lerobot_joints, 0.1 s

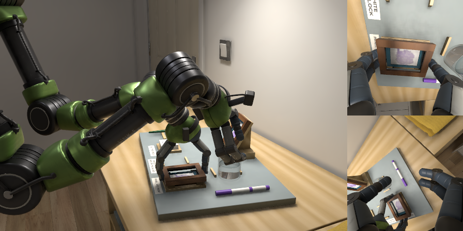R joints 5 13 113 40 -79 115, 641 -190 1021, 50 3 -87, -42 -86 -27, 54, tips 0 -36 133, 12 35 135, -12 35 135. L joints -34 17 96 -21 -78 -149, 547 -44 905, 0 0 -100, 100 -1 0, 99, tips 0 57 145, 12 -59 147, -12 -59 146. Torso joints 639. Base. Camera 384 -812 1310, 17 94 -30, 98 -18 -2
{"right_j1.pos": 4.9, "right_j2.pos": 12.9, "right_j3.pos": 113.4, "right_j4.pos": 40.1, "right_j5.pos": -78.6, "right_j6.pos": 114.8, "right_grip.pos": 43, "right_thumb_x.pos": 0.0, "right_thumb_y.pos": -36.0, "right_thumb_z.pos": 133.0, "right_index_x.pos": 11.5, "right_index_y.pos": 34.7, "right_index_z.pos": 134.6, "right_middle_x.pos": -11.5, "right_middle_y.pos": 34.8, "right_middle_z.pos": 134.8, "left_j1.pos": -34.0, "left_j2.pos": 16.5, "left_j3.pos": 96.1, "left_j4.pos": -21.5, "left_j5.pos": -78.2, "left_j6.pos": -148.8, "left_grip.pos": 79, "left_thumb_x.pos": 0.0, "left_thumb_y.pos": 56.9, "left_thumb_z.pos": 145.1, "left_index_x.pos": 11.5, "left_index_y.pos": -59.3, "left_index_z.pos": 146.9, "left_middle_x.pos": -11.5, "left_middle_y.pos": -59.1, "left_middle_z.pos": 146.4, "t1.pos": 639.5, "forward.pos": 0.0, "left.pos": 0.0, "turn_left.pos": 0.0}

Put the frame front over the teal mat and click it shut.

{"right_j1.pos": 4.9, "right_j2.pos": 12.9, "right_j3.pos": 113.4, "right_j4.pos": 40.1, "right_j5.pos": -78.6, "right_j6.pos": 114.8, "right_grip.pos": 43, "right_thumb_x.pos": 0.0, "right_thumb_y.pos": -36.0, "right_thumb_z.pos": 133.0, "right_index_x.pos": 11.5, "right_index_y.pos": 34.9, "right_index_z.pos": 134.5, "right_middle_x.pos": -11.5, "right_middle_y.pos": 35.5, "right_middle_z.pos": 135.4, "left_j1.pos": -33.9, "left_j2.pos": 16.0, "left_j3.pos": 95.2, "left_j4.pos": -21.5, "left_j5.pos": -76.9, "left_j6.pos": -148.4, "left_grip.pos": 67, "left_thumb_x.pos": 0.0, "left_thumb_y.pos": 9.8, "left_thumb_z.pos": 138.3, "left_index_x.pos": 11.5, "left_index_y.pos": -19.4, "left_index_z.pos": 144.0, "left_middle_x.pos": -11.5, "left_middle_y.pos": -18.2, "left_middle_z.pos": 143.4, "t1.pos": 639.5, "forward.pos": 0.0, "left.pos": 0.0, "turn_left.pos": 0.0}
